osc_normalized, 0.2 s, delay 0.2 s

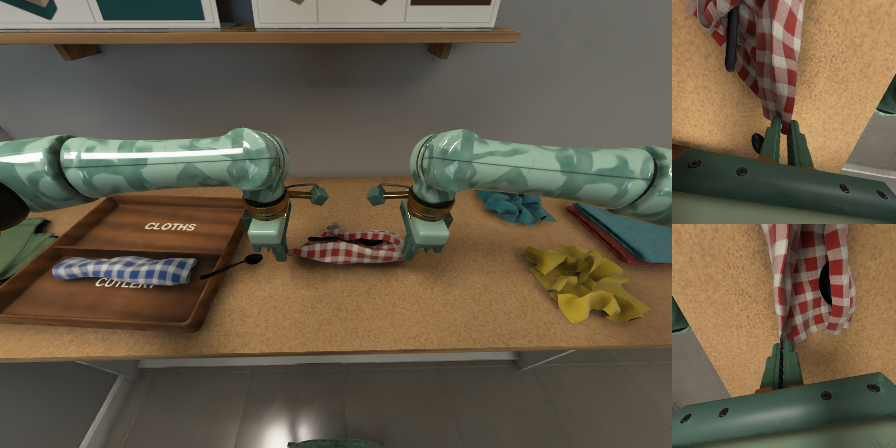R 472 -147 897, 1 2 -100, 100 0 1, 2. L 472 111 898, 0 0 -100, -100 0 0, 10. Base. Head 0 46. Camera 194 0 1267, 70 0 -72, 0 -100 0

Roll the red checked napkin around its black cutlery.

[-0.077, -0.002, -0.057, 0.000, 0.000, 0.000, 0.94, -0.084, 0.001, -0.062, 0.000, 0.000, 0.000, 0.87, 0.000, 0.000, 0.000, 0.000, 0.000]
